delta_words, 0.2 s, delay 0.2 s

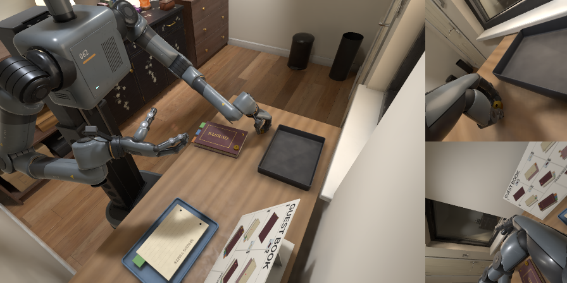R -147 449 483, 65 -21 73, 74 38 -56, 96, tips 17 -13 122, 29 106 123, 6 107 125, -18 107 121. L 190 796 794, -3 100 -3, -85 -4 -53, 14, tips 17 -33 123, 25 -64 125, 6 -61 124, -14 -43 57. Camera 812, -4 73 68, 100 5 0

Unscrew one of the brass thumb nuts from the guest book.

R right 0 L left 1 down 4 tipaway 0 open 3t500502500i500499500m500498500r500500500
